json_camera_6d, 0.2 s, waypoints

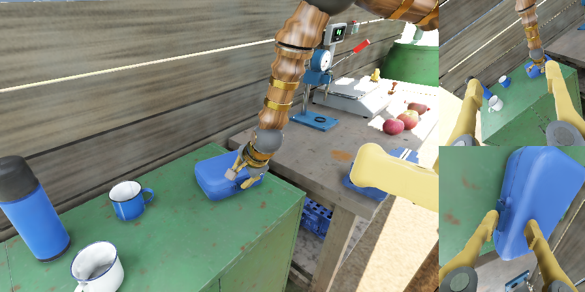R 68 88 714, -19 50 84, -42 -82 39, 44. L 156 16 187, -40 -34 85, 90 1 43, 100. Camera 524, -2 -85 -52
{"right": {"position": [0.068, 0.088, 0.714], "rotation": [-0.887, 0.277, -0.370, -0.420, -0.818, 0.394], "gripper": 0.044}, "left": {"position": [0.156, 0.016, 0.187], "rotation": [0.160, -0.939, -0.304, 0.902, 0.014, 0.432], "gripper": 0.100}}

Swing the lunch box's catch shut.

{"right": {"position": [0.075, 0.072, 0.691], "rotation": [-0.880, 0.269, -0.391, -0.423, -0.819, 0.388], "gripper": 0.083}, "left": {"position": [0.155, 0.015, 0.188], "rotation": [0.161, -0.939, -0.303, 0.902, 0.015, 0.432], "gripper": 0.100}}
